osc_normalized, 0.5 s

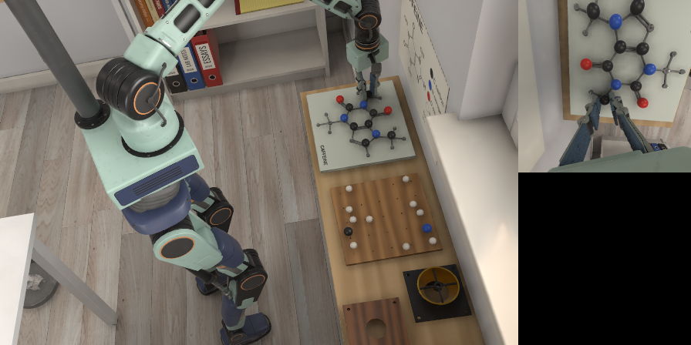R 622 18 49, 1 0 -100, -100 4 -1, 21. Base. Camera 30 -906 1260, 13 57 -81, 88 -44 -16

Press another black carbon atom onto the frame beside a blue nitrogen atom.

[0.000, 0.001, 0.008, -0.009, 0.000, 0.008, 1.00, 0.000, 0.000, 0.000]
